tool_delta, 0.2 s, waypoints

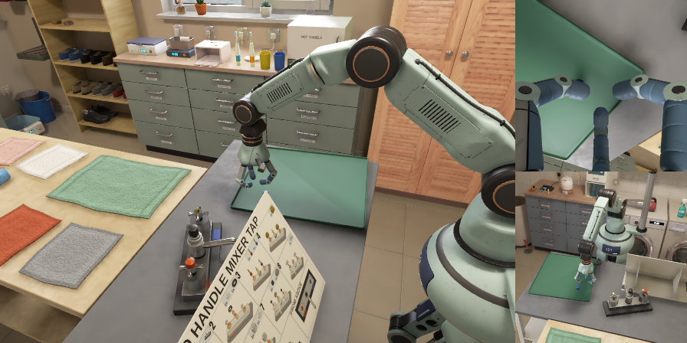R -39 643 828, 0 100 -1, -97 0 24, 29, tips 0 -22 132, 20 11 132, -20 11 133. Base. Camera 738, -3 59 81, 100 5 0

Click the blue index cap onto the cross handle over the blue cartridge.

R446482542499499514499t500500499i499500500m500500500 B500500500
